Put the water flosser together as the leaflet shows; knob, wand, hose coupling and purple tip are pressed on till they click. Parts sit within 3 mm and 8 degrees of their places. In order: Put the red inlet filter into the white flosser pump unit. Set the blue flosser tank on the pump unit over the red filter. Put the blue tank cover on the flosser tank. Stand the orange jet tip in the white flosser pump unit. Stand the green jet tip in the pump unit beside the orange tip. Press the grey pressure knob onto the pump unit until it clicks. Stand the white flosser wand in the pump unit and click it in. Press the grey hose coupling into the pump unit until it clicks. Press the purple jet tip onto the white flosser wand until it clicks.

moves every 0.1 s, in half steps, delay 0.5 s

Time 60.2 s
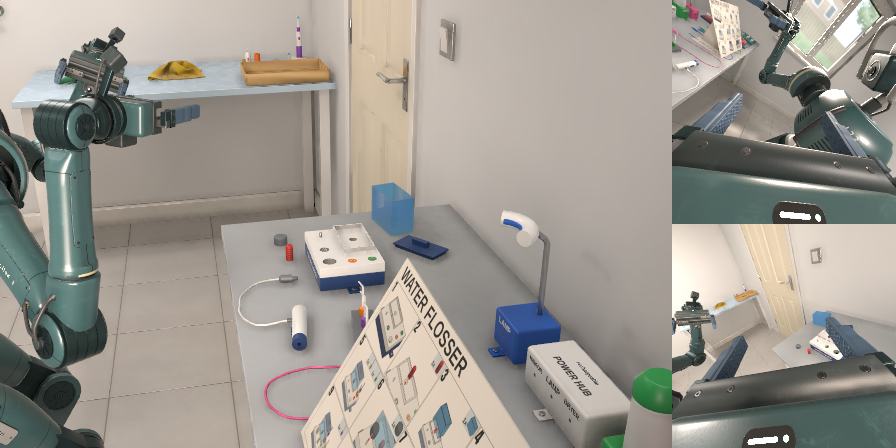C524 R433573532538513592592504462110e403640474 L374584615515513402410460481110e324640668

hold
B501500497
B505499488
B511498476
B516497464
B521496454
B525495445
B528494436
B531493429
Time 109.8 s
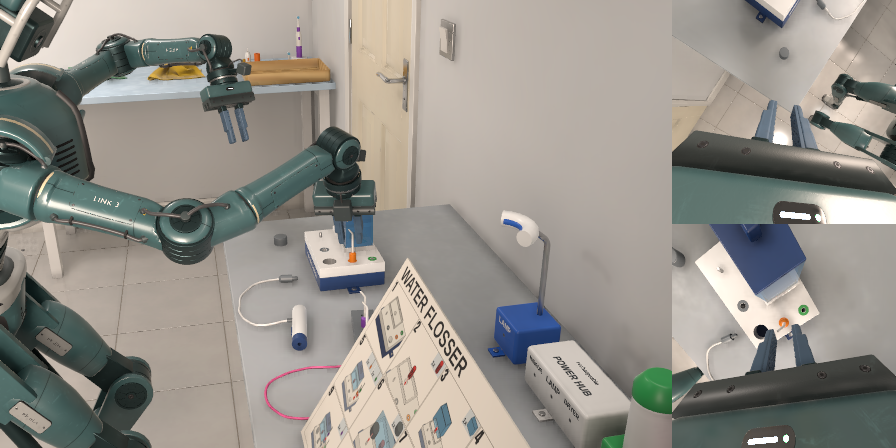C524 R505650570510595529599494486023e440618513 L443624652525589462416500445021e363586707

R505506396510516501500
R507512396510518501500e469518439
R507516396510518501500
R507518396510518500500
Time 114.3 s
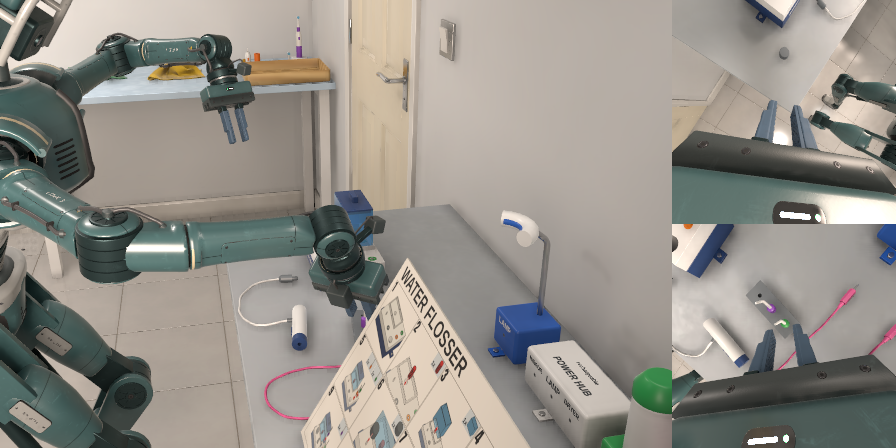C524 R509658511522588542589500454026e424604471 L443624652525589462416500445021e363586707

R504528508
hold
R502504502
hold
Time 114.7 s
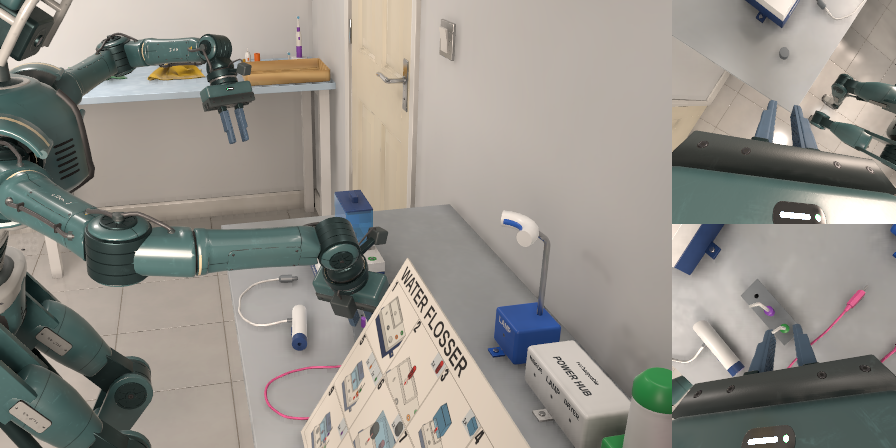C524 R510665514521589541590500456026e426607473 L443624652525589462416500445021e363586707

R500500500500500500496
hold
R500500500500500500496
R500500500500500500496
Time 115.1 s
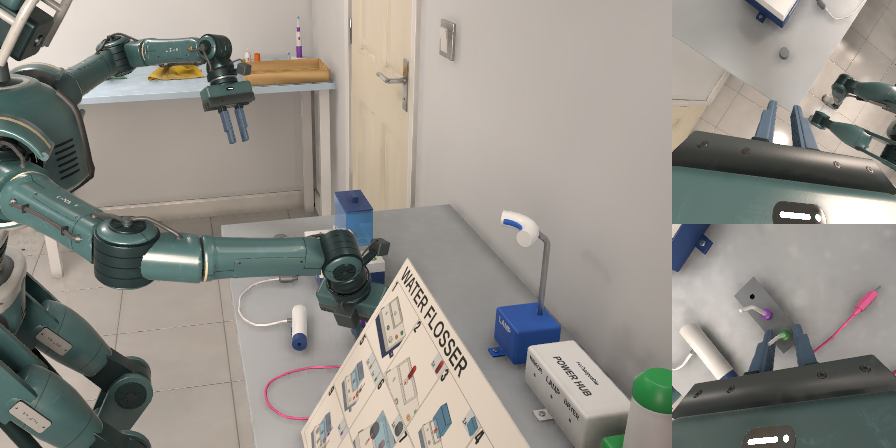C524 R511670515520589541590499456026e427609476 L443624652525589462416500445021e363586707

hold
R500500500500500500496
hold
R500500500500500500496
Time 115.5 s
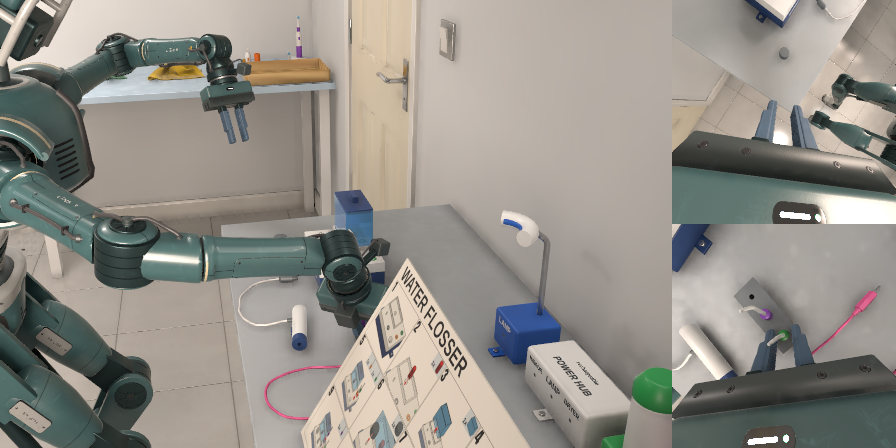C524 R511670515520589541590499456021e427609476 L443624652525589462416500445021e363586707

hold
R500500500500500500496
R500490500
R500470500
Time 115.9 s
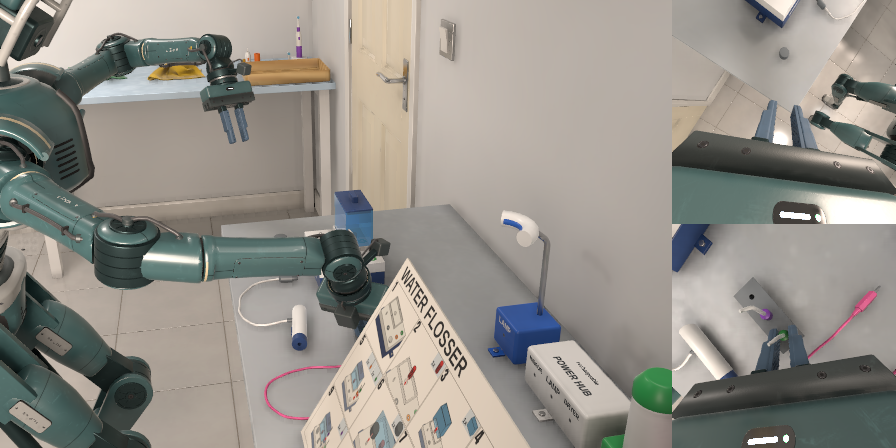C524 R511670515520589541590499456014e427609476 L443624652525589462416500445021e363586707

R500446502
R500424504500498500500
R499412516500496500500
R500404532500496500500
R503412554500494500500
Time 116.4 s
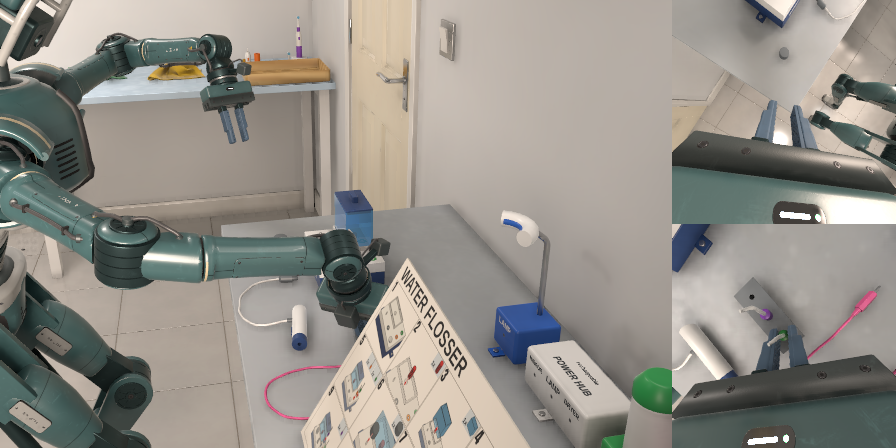C524 R511669515520589541590499456013e427609476 L443624652525589462416500445021e363586707

R506430576500494500500
R509454592500494500500
R507476604500494500500
R507498606500494500500
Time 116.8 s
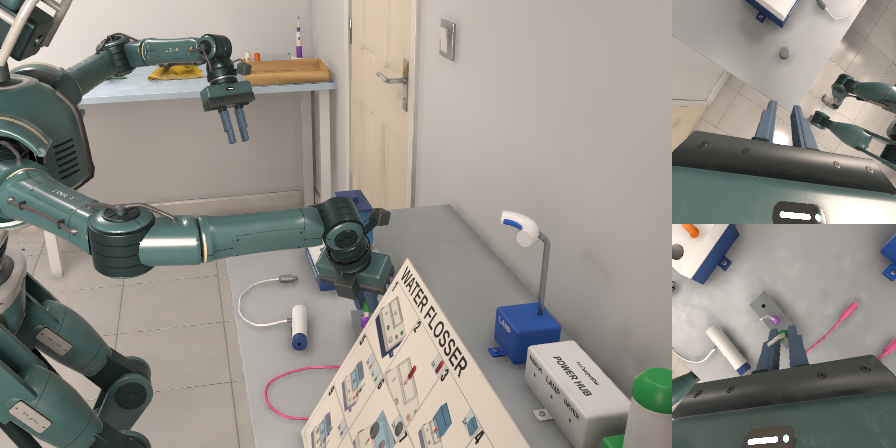C524 R511652518520589541591499458013e428602475 L443624652525589462416500445021e363586707

R509516608500494500500
R509528606500494500500
R509538604502494498500
R509546598500496498500
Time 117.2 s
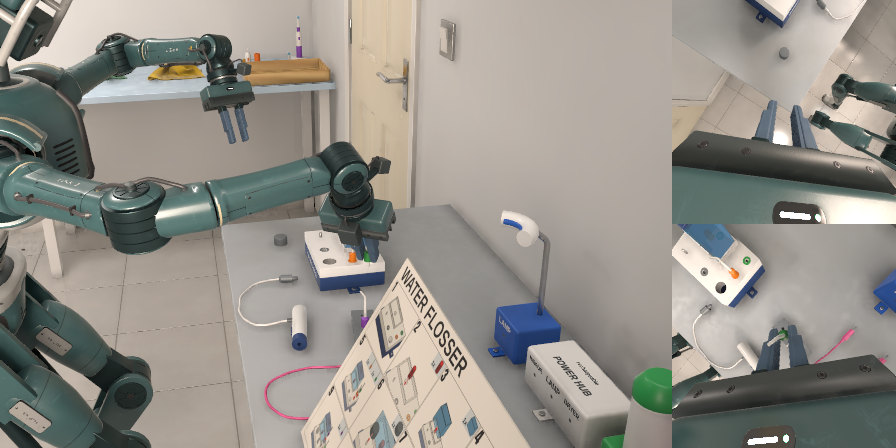C524 R513639532519589542592499461013e432598482 L443624652525589462416500445021e363586707

R508552588500496500500
R505552570
R504548544
R503534520
